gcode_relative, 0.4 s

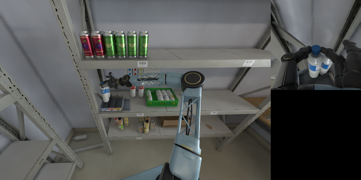R 861 276 1199, 56 78 -28, 81 -58 0, 22, tips 0 -23 175, 30 95 176, 0 22 177, -30 95 176. Base. Head -15 34. Camera 26 180 1650, 80 -22 -56, -27 -96 0

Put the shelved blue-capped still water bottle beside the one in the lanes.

G91 G1 X0.6 Y0.4 Z-17.1 A0.0 B0.0 C0.0 S7.3
